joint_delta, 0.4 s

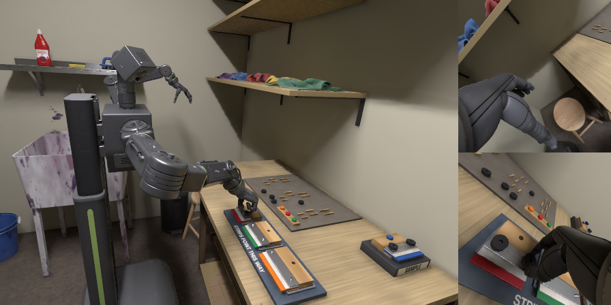R joints 100 88 -119 128 42 -54 67, 438 -359 58, 1 0 -100, 99 -17 1, 10, tips 9 23 105, 14 54 106, 6 37 59, -8 34 53, -18 33 47. L joints 38 119 -15 109 115 -69 10, 378 448 373, 0 0 -100, -100 0 0, 81, tips 13 10 103, 18 -89 104, 3 -90 105, -11 -90 102, -24 -88 86. Torso joints 666. Base. Camera 27 -1065 559, 39 87 -31, 92 -40 6

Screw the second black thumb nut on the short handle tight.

R500498500500500499501508t503494500i500505500m500500500r500500500l500500500 L499499500499500500500500 B500500500
